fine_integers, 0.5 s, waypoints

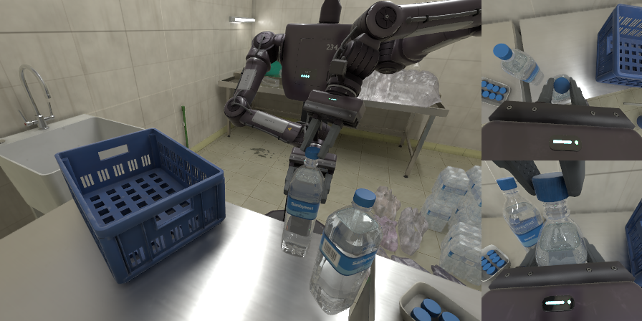R 621 71 195, 94 3 -34, 3 -100 0, 74. L 608 71 303, 55 -21 -81, -35 -94 0, 31. Camera 1083 103 533, -80 -34 -50, -40 92 1
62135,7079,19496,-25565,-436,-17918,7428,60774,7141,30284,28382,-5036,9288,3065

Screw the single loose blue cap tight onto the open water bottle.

62070,7040,19406,-25571,-445,-17919,6870,60801,7103,30051,27763,-6539,9123,17
